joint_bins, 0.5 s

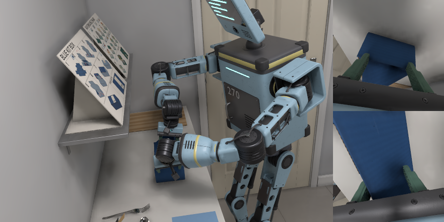R joints 96 22 -101 102 74 -83 16, 443 -74 978, 19 -9 -98, 90 -39 21, 61. L joints 80 23 -84 70 -71 70 -69, 493 41 952, -21 -54 -81, 95 -32 -4, 80. Torso joints 516. Base. Camera 881 1090 1759, -33 -84 -43, -91 41 -11

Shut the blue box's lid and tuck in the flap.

127 128 128 127 128 129 127 141 127 127 127 127 127 127 127 185 128 128 128 128
